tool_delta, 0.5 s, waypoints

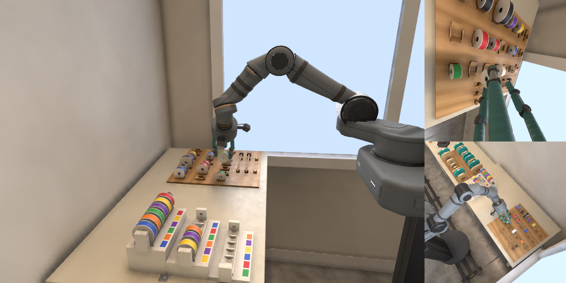R 37 452 1183, 0 80 59, -73 -41 55, 56. Base. Camera 556, -1 32 95, 100 3 0

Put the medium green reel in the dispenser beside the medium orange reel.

R631430374500499500494 B500500500
